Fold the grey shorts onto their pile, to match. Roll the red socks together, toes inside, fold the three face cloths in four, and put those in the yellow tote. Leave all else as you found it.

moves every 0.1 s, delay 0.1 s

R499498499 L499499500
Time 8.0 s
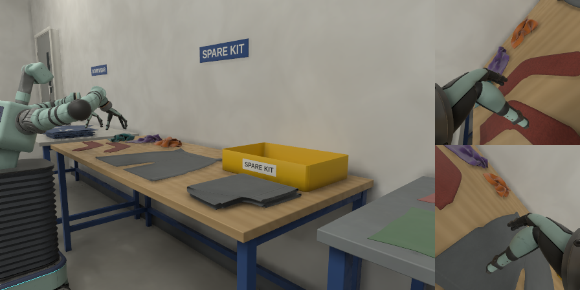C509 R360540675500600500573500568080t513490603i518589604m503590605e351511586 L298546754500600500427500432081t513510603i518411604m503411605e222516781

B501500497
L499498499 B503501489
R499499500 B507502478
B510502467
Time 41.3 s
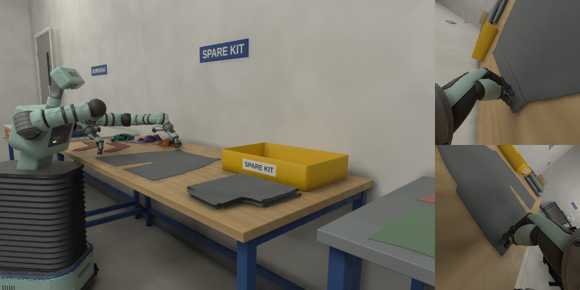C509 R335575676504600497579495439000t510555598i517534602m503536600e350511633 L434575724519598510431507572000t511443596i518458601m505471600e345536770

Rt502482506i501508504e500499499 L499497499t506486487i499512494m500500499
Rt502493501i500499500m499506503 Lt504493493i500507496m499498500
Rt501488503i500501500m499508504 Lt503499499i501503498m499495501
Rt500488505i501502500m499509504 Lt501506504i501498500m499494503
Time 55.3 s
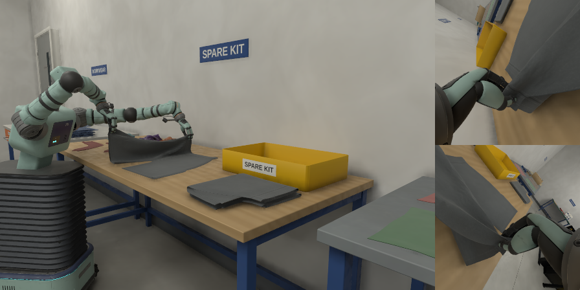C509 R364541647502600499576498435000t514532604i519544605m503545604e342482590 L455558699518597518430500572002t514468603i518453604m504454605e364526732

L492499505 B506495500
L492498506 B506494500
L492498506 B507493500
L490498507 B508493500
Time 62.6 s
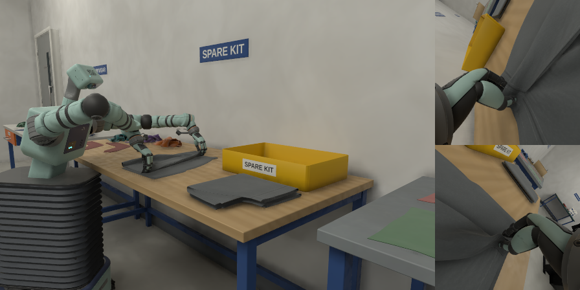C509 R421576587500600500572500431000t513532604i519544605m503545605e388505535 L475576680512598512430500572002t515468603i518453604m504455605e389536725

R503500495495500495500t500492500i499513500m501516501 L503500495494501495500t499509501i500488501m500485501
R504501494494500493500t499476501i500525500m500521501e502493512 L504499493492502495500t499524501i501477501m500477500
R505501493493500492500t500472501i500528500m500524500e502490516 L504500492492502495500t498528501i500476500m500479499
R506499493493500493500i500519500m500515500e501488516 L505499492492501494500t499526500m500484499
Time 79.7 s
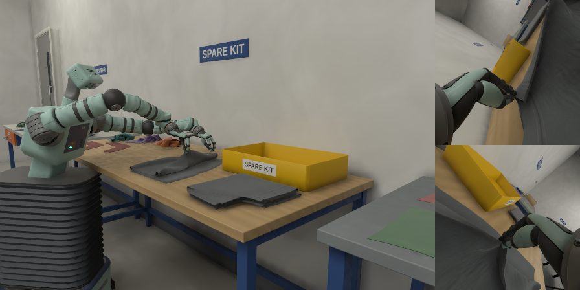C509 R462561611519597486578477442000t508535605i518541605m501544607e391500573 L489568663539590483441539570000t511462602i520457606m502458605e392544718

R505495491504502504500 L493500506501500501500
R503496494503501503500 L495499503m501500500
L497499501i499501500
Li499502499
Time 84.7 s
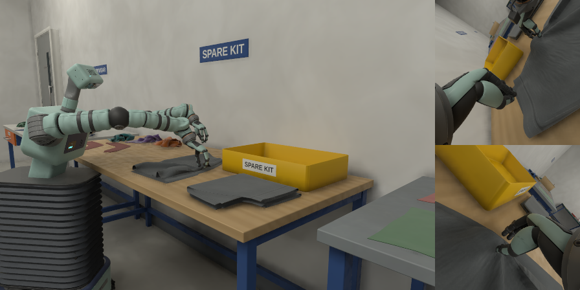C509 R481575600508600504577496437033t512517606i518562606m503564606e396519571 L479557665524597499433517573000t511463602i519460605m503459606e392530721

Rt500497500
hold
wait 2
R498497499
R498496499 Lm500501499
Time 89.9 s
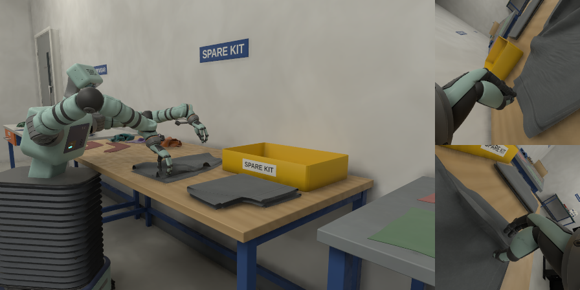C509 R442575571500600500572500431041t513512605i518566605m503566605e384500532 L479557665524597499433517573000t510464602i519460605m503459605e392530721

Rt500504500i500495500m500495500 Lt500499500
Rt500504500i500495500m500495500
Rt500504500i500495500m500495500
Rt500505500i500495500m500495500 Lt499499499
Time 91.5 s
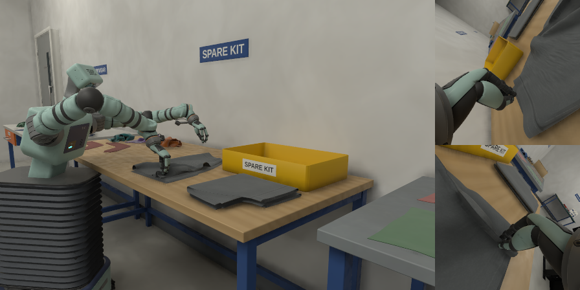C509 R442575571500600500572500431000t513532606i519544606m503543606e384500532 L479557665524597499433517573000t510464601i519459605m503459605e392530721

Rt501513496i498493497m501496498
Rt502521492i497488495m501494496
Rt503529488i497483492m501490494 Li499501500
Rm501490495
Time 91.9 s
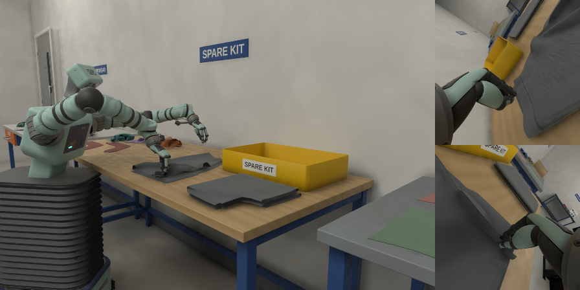C509 R442575571500600500572500431000t511533606i516543606m503542606e384500532 L479557665524597499433517573000t510464601i519459605m503459605e392530721

Rt504528489i499483492
Ri498483492
hold
hold
Li500501500
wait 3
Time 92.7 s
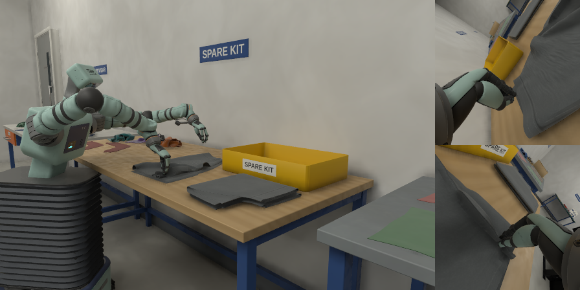C509 R442575571500600500572500431000t514534606i519543606m507542607e384500532 L479557665524597499433517573000t510464602i518459605m503459605e392530721

hold
hold
hold
hold
Li499502499
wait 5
R499499501
hold
hold
hold
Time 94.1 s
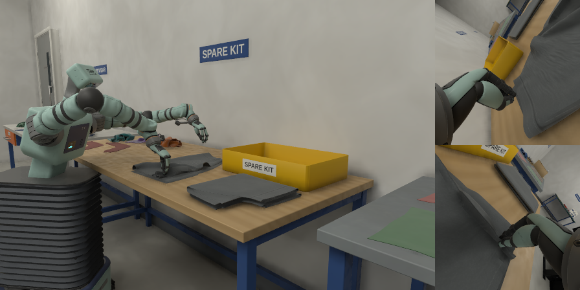C509 R443575571500600500572500431000t514534606i519543606m507542607e384500532 L479557665524597499433517573000t510464602i518459605m503459605e392530721

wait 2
R500495498
R501491497501500501500
R501488495
R502487494502500502500
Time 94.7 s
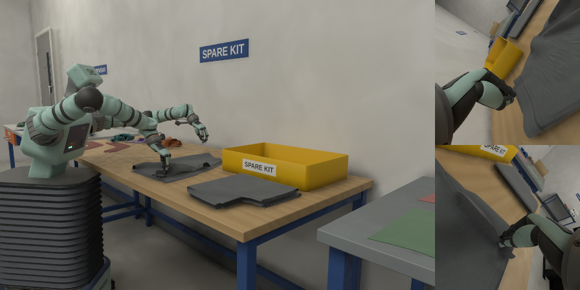C509 R443573570499600501572502431000t514534606i519543606m507542607e383499532 L479557665524597499433517573000t510464602i518459605m503459605e392530721

R503487494502500502500
R504488493502500502500
R504491492502500502500
R505493492503500502500
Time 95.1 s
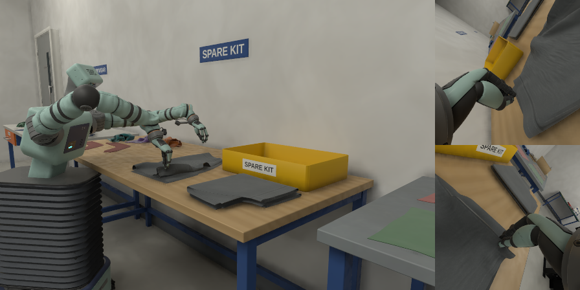C509 R445568567496600504572506431000t514534606i519543606m507542607e382498529 L479557665524597499433517573000t510464602i518459605m503459605e392530721

R506496492503500503500
R507498490504500504500
R508500489505500504500
R509501488505500504500
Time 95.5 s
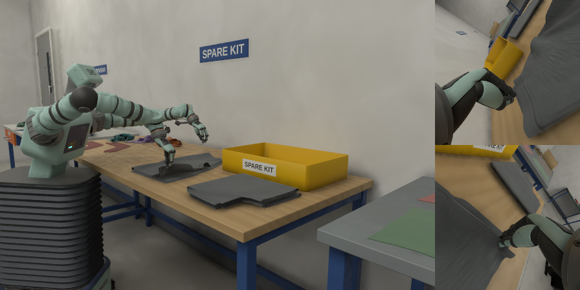C509 R448567564490599509571514431000t514534606i519543606m507543607e381499527 L479557665524597499433517573000t510464602i518459605m503459605e392530721

R509502489505500505500
R507502491505500505500
R504503494505500505500
R502505497505500504500
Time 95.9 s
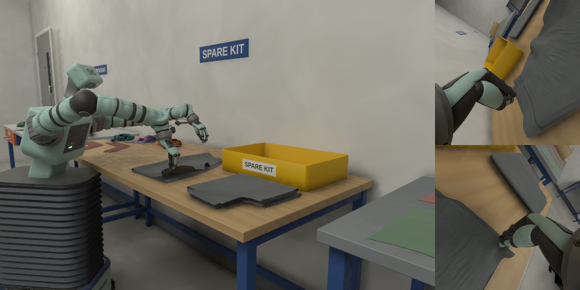C509 R452569560482597517570524433000t514534606i519543606m507543607e382502526 L479557665524597499433517573000t510464602i518459605m503459605e392530721

R500508499505500504500
R500510500505500505500
R500509500504500505500
R500507500503500503500
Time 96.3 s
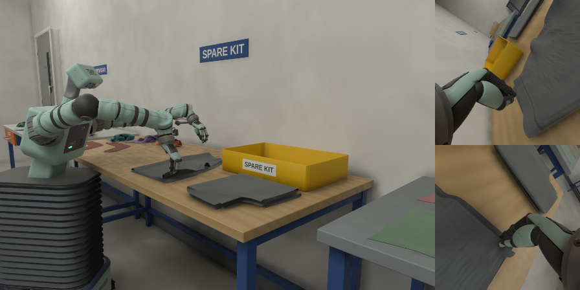C509 R452573560475594524568535435000t514534606i519543606m507543607e383506526 L479557665524597499433517573000t510464602i518459605m503459605e392530721

Lt499500500
hold
hold
hold
R499499500
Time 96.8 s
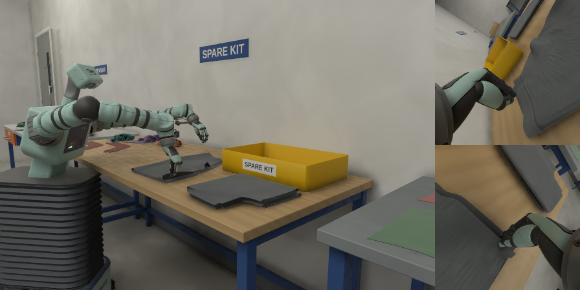C509 R452575560473593526567537436000t514534606i519543606m507543607e384507526 L479557665524597499433517573000t510464602i518460605m503459605e392530721

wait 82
Lm500501500
hold
hold
hold
Lt500500499m500500499
hold
hold
hold
hold
Lt499506502i500498501m500499501
Lt500509501i500501500m501501500
hold
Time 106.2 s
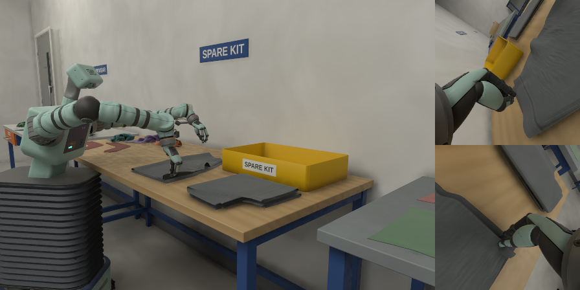C509 R452575560473593526567537436000t514534606i519543606m507543607e384507526 L479557665524597499433517573000t509467602i518459605m502458605e392530721

Lt501499498i499506497m501503498
Lt502488496i499509496m500505498
Lt503484494i499510495m500506497
Lt503488496i499506497m500504498
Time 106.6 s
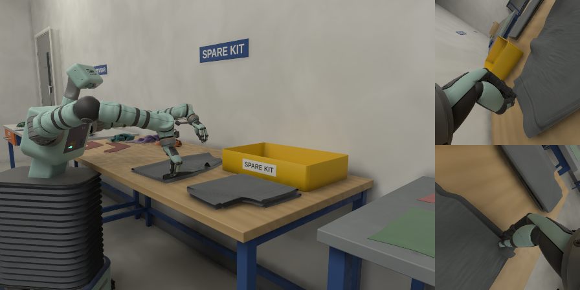C509 R452575560473593526567537436000t514534606i519543606m507543607e384507526 L479557665524597499433517573000t510469601i517463603m503461604e392530721

Lt502499500i500501500m501500500
Lt502505502i501497501m501498501
hold
R498498499 Lt501503501
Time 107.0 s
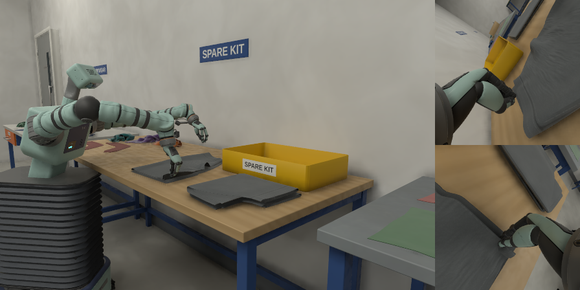C509 R452575560473593526567537436000t514534606i519543606m507543607e384507526 L479557665524597499433517573000t510469601i517462604m503460605e392530721

R496499498
R495499498
R493499497
R493499497
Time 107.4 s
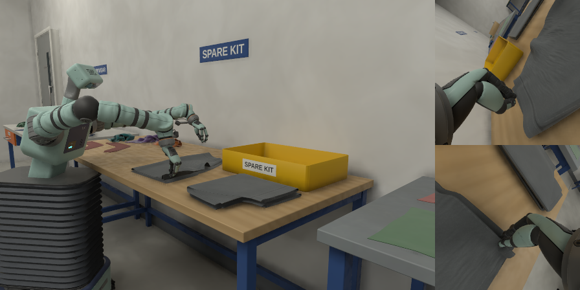C509 R451575559473593526567537436000t514534606i519543606m507543607e383507525 L479557665524597499433517573000t510471602i517463603m503460605e392530721

R494499497
R496499498500500501500
hold
Lt502500501
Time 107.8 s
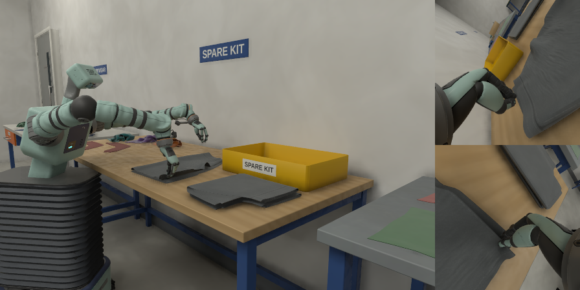C509 R449575558473593526567537436000t514534606i519543606m507543607e382507524 L479557665524597499433517573000t510471602i517463603m503460605e392530721

Lt502499501
hold
hold
Li500498501
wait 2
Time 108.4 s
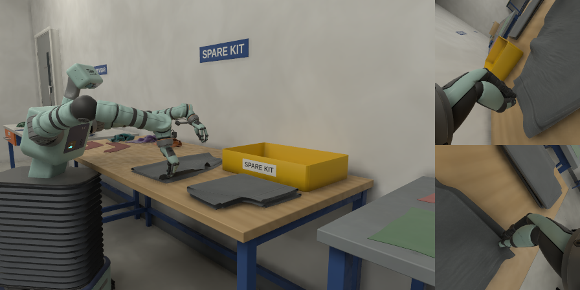C509 R449575558473593526567538436000t514534606i519543606m507543607e382507524 L479557665524597499433517573000t510470603i517462604m503460605e392530721

Lt501498500i500501500m500501500
Rt501525490i497484493m497490495 Lt501497499i500501500m500499500
Rt499505499i499502501m496504500 Lt501510503i501486504m500485504
Rt499474501i501530502m499528502 Lt501528503i502465504m500467504
Rt500459498i501543499m499544499 Lt501540500i500456501m500458501
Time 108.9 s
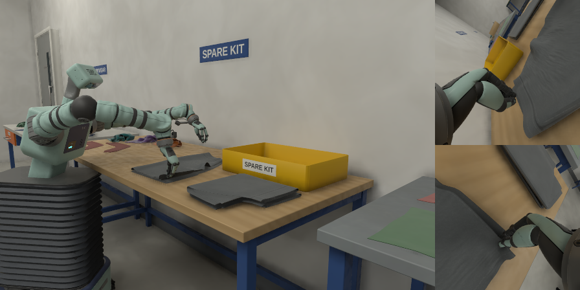C509 R449575558473593526567538436000t513534606i519544606m504543607e382507524 L479557665524597499433517573000t511470603i517459605m503456606e392530721

Rt500457496i499538498m500537498 Lt501532497
Rt500473495i498524495 Lt501518497i499479496m500480496
Rt500488497m499515496
Rt500496499m499513497
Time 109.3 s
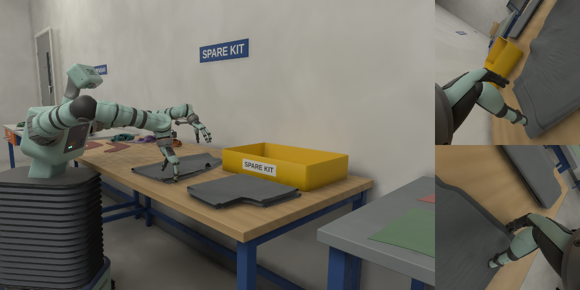C509 R449575558473593526567537436077t513493604i518585606m504581607e382507524 L478557665525597499433517573080t512508604i518417606m503415607e392530721

Ri500503499m499512497
Rm500510498
Rm500509498
Rm500508499
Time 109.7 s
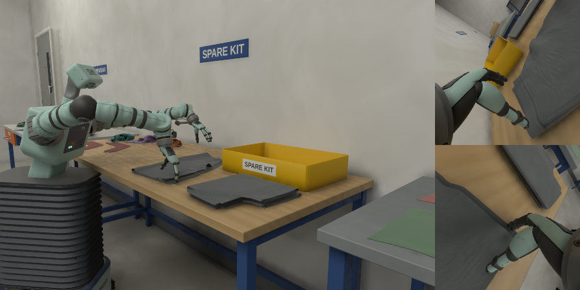C509 R449575558473593526567537435080t513489603i518588605m503589604e382507524 L478557665524597499433517573081t513510603i518411604m503411605e392530721

R499500499
R499499498
R500499498m499505500
R500498498m499504500
R500497498500500499500m499503500 L498497499
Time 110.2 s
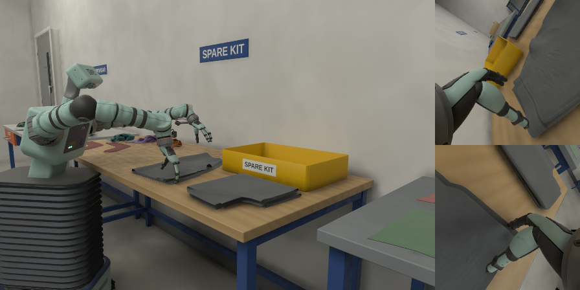C509 R450574558473593526567537435080t513489603i518588605m504593605e382507524 L479557665524597499433517573081t513511603i518411604m503411605e392530721

R500493498498500497500m499502500 L497496499
R499487499495500495500m500499500 L495494499
R499481500494500494500m500495501 L491492499
R500477501494499493500m501495501 L488490499500499500500
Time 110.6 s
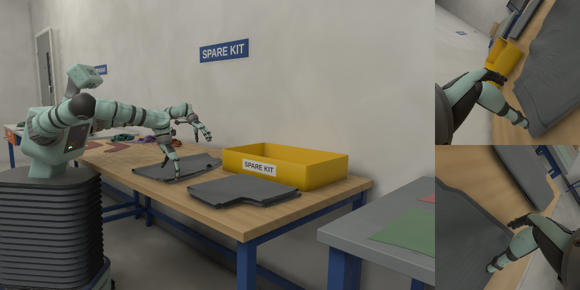C509 R450571557478595521569530434080t513489603i518588605m503594605e381505524 L477555664525597499433517573081t513510603i518411604m503411605e392530721

R501477502494498494500 L488490498500497502500
R500478503495498495500 L487490498500495503500
R498479507496496495500m500499500 L485491499499492505500
R497480510496494495500 L483490499498489506500
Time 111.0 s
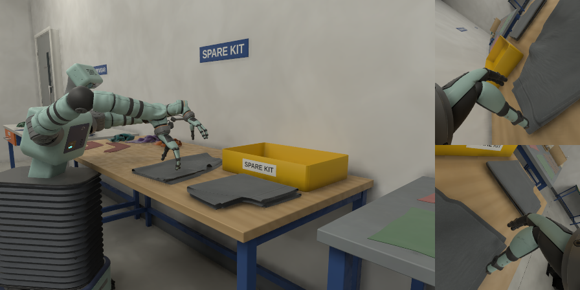C509 R451563558486598513572520434080t513489603i518588605m504590605e379499525 L473552664522597501430516570081t513510603i518411604m503411605e390527724

R495480514496494495500 L479490500499488506500
R493480518497494496500 L477490501499488507500
R492480522497494496500 L474490501499489507500
R491480525497494496500 L472490502499489507500
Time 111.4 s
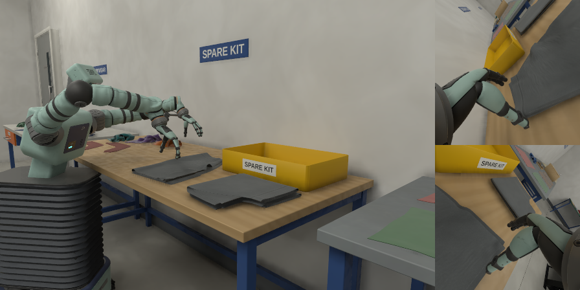C509 R449554565493600506580510440080t513489603i518588605m503590605e378494526 L463548664512599501416509554081t513510603i518411604m503411605e387522727

R489480528497494496500 L470490502498488507500
R489482528497494496500 L470490502498489507500
R491485523498496497500 L474492502499491505500
R493489516499497498500 L481494501500494504500
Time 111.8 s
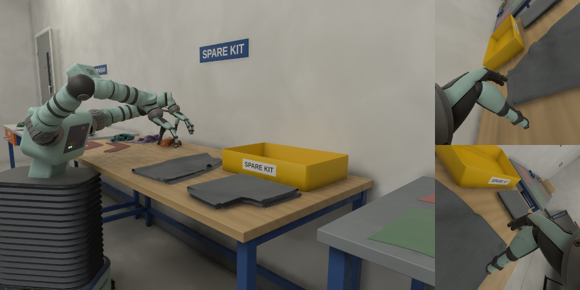C509 R445546577499600501585502447080t513489603i518588605m503590605e377488531 L450545665503600500408503539081t513510603i518411604m503411605e382516731

R496495508499498499500
L497498499
hold
hold
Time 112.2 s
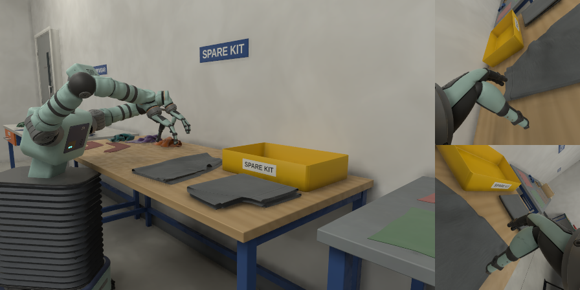C509 R444544580500600500586500449080t513489603i518588605m503590605e377487534 L447544665500600500406500535081t513510603i518411604m503411605e381514732

B500499501
B501494505
B503486511
B506478518
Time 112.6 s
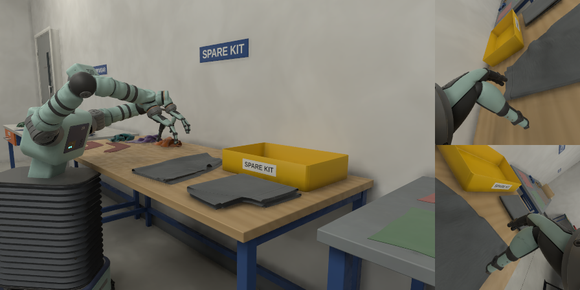C509 R445544580500600500587500450080t513489603i518588605m503590605e378487533 L446544666500600500406500534081t513510603i518411604m503411605e380514732

B508470524
B510462530
B512455536
B514449541
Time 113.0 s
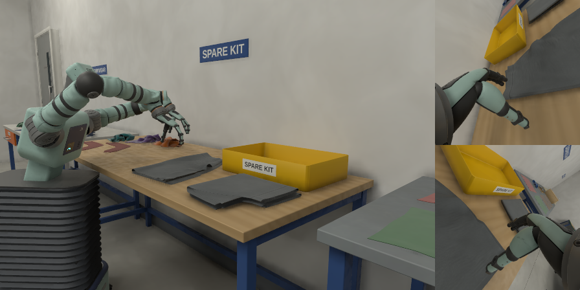C509 R451544578500600500590500457080t513489603i518588605m503590605e387487526 L446544663500600500404500527081t513510603i518411604m503411605e375514725

B515444546
B516439549
B518436552
B519434553
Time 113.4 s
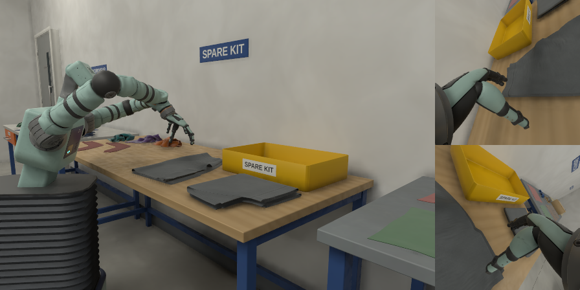C509 R462544575500600500596500470080t513489603i518588605m503590605e405487516 L444544659500600500401500513081t513510603i518411604m503411605e366514711

B519433554
B519434554
B518435553
B517437551
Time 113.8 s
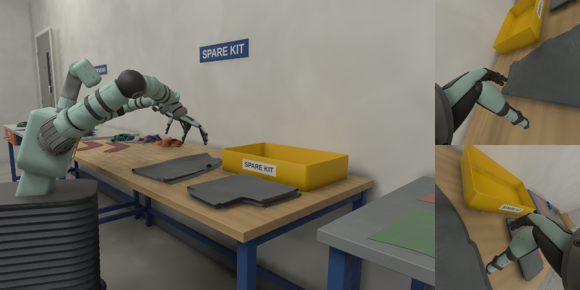C509 R475544574500600500599500487080t513489603i518588605m503590605e428487507 L444544654500600500400500496081t513510603i518411604m503411605e358514692

B516441548
R499498500 B515445544
B514450540
B512457535
